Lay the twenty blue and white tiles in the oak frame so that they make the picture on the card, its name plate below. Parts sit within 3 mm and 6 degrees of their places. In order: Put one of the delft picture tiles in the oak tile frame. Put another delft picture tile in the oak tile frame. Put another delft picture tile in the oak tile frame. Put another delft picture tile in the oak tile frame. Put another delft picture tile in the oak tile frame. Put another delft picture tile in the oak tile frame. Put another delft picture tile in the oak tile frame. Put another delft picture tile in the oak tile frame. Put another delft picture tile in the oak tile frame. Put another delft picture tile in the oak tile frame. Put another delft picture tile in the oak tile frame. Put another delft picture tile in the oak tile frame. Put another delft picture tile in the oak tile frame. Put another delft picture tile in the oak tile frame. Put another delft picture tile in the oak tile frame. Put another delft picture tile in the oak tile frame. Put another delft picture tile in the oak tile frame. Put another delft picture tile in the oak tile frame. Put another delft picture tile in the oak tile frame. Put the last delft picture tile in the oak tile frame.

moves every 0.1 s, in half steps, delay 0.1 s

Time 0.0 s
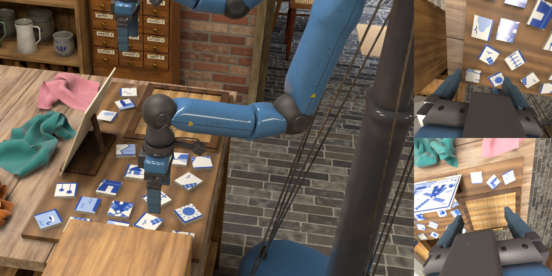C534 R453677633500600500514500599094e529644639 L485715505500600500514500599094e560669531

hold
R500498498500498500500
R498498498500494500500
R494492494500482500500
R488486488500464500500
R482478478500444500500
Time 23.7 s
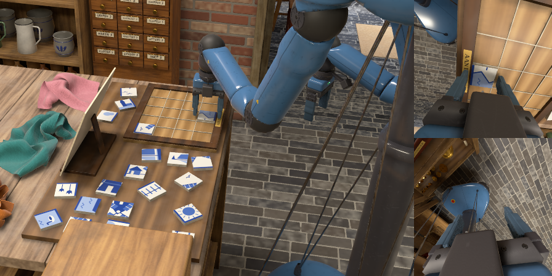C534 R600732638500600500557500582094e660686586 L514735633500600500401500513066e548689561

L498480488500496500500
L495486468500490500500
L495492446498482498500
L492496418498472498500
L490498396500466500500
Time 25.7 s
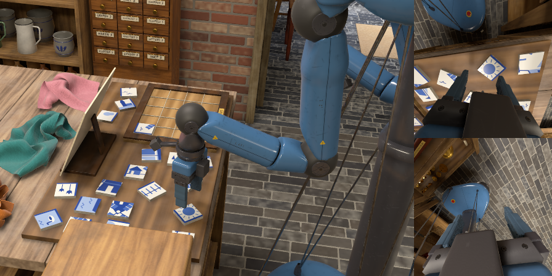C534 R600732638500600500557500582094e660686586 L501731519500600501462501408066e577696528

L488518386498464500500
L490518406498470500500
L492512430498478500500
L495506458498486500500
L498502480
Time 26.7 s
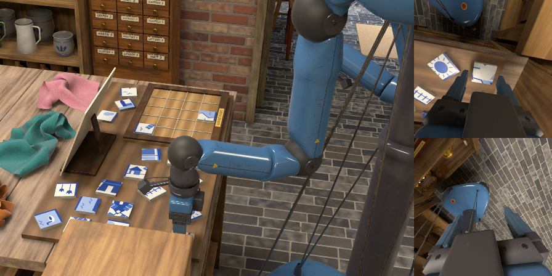C534 R600732638500600500557500582094e660686586 L499735497500600500487500401066e569697529

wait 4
L500498502
hold
hold
hold
L500512500
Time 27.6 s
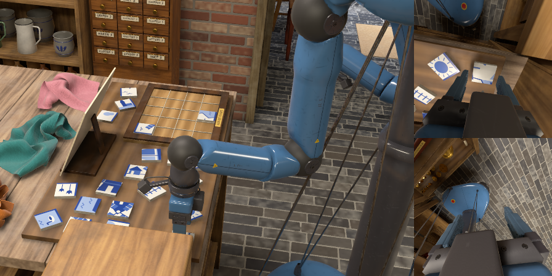C534 R600732638500600500557500582094e660686586 L499735497500600500487500401066e569697529

L500522500
L500522500
L500518498
L500512498
L500506500500500500478
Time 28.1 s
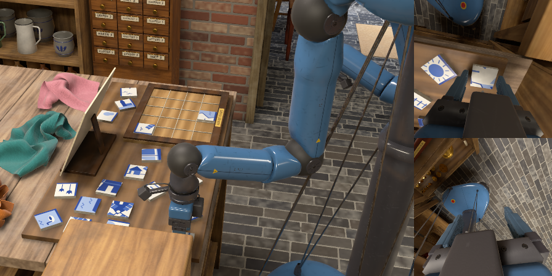C534 R600732638500600500557500582094e660686586 L499740496500600500487500401066e570697529

hold
hold
hold
hold
hold
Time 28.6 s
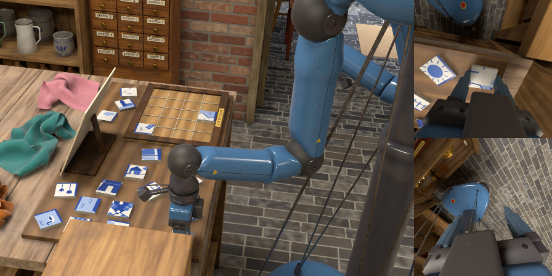C534 R600732638500600500557500582094e660686586 L499740497500600500487500401054e570697529

L500496500
L500484500
L500470500
L500464504500504500500
L500466512500508500500
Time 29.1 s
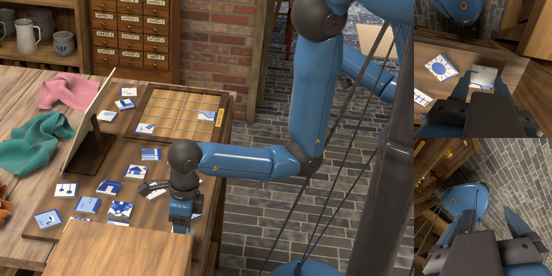C534 R600732638500600500557500582094e660686586 L499735497500600500485500401054e569697529

L501476532500520500500
L501486556500536500500
L500494584500554500500
L498498604502568500500
L501500618502576500500
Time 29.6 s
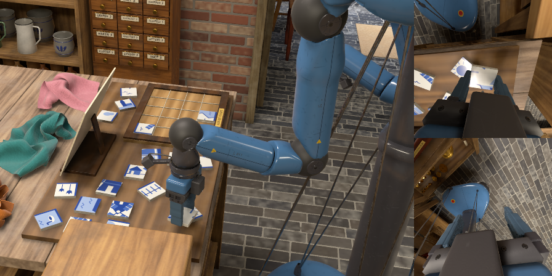C534 R600732638500600500557500582094e660686586 L499731515500600499448499415054e574697528

L501500626502580500500
L501500630502584500500
L499500628502584498500
L499500628502584498500
L499500630502584500500
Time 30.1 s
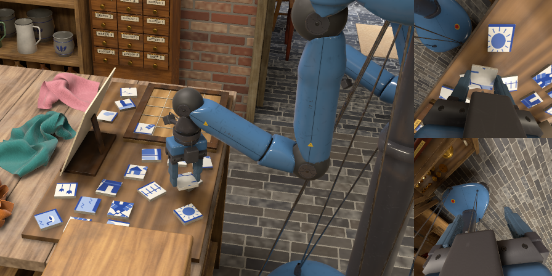C534 R600732638500600500557500582094e660686586 L499731549500600499403500476054e571697525

L499500630502584500500
L499500630502584500500
L499498630502584500500
L499498630502584500500
L499498628502584498500
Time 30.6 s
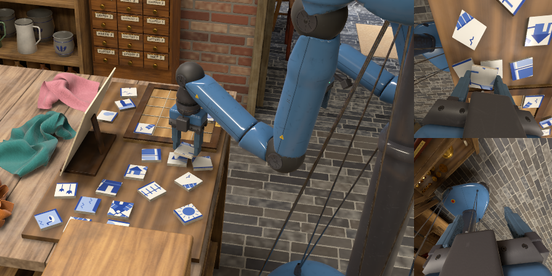C534 R600732638500600500557500582094e660686587 L499731584499600499415500553054e556696534

L499500628502584498500
L497500630502584500500
L497498630502582500500
L499496624502580500500
L498498614502574500500
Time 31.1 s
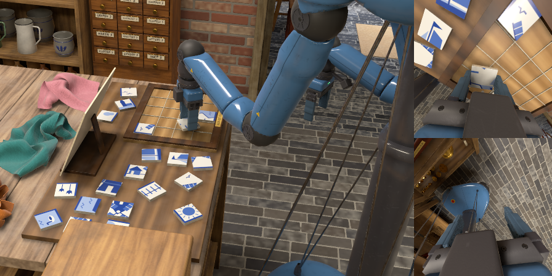C534 R600732638500600500557500582094e660686587 L499731619500600499477501597054e544690555

L498500594502560500500
L498502570502546500500
L499504540502528500500
L498504518500512500500
L498504506
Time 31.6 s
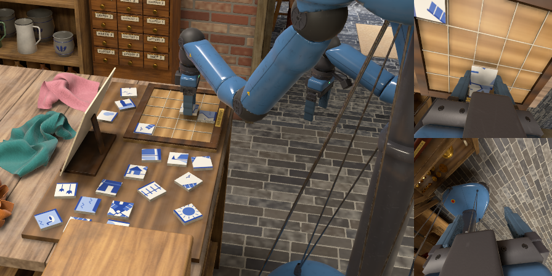C534 R600732638500600500557500582094e660686586 L499732635500600500513500599054e540684567

L500504500
L500502500
hold
hold
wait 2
L500506500502502500500
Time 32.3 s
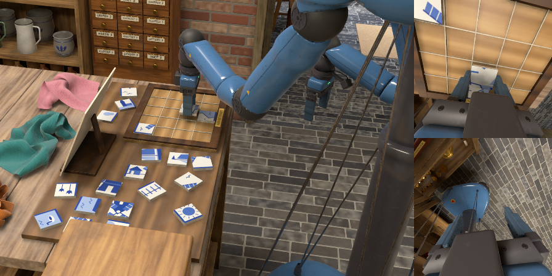C534 R600732638500600500557500582094e660686586 L499733635500600500513500599054e540684568

L500516500
L500518498
L500514498
L500508500
L500504500500500500512
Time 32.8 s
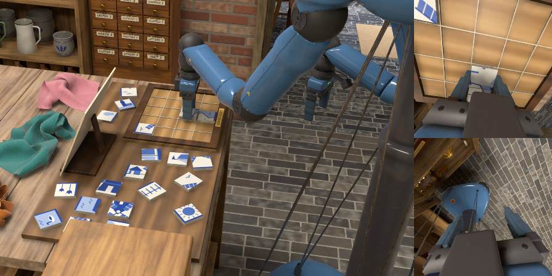C534 R600732638500600500557500582094e660686586 L499737635500600500514500599054e540684567

hold
hold
hold
L500498500
L500490500
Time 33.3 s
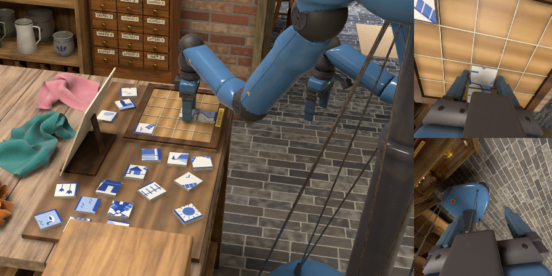C534 R600732638500600500557500582094e660686586 L499737635500600500514500599066e540684567

L500480500
L498476496
L496478488
L485484470
L475490449
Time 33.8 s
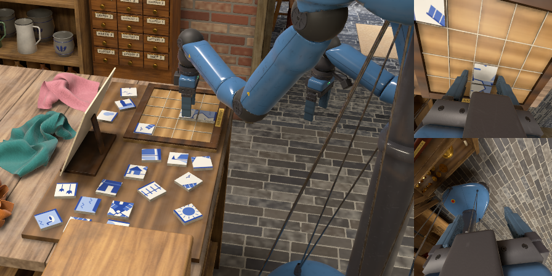C534 R600732638500600500557500582094e660686586 L497732632500600501514499599066e540685565

L462496421
L454500399
L448500387
L443500383498500502500
L441500381
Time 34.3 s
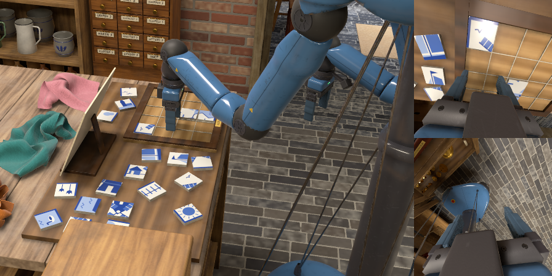C534 R600732638500600500557500582094e659686586 L486731608500600501514499599066e540689554

L441500381
L441500381
L443500379
L441500379
L441500379
